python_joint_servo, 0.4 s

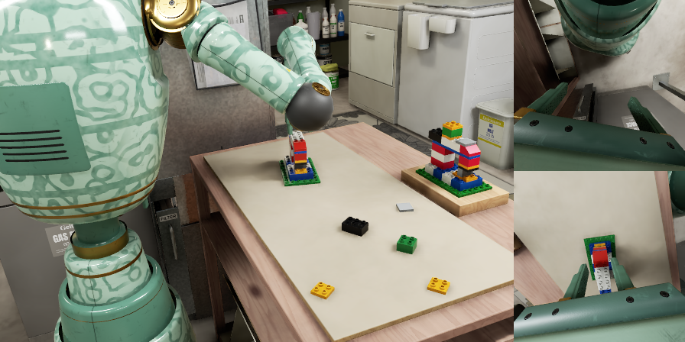R joints -27 49 36 128 112 -136 48, 254 -468 911, -1 0 -100, -22 98 0, 41. L joints -1 3 -45 105 38 -121 86, 245 32 713, 0 0 -100, 0 100 0, 110. Torso joints 345. Base. Camera -903 -473 1321, 91 10 -41, 7 -99 -8
right.servo_j([-0.467, 0.854, 0.636, 2.234, 1.947, -2.378, 0.841])
right.gripper.move(0.041)
left.servo_j([-0.015, 0.055, -0.793, 1.834, 0.666, -2.109, 1.507])
left.gripper.move(0.110)
torso.move(0.345)
base.move(0.000, 0.000, 0.000)

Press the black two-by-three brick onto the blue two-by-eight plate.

right.servo_j([-0.609, 0.726, 0.890, 2.202, 1.973, -2.417, 0.433])
right.gripper.move(0.044)
left.servo_j([-0.016, 0.054, -0.792, 1.836, 0.667, -2.112, 1.508])
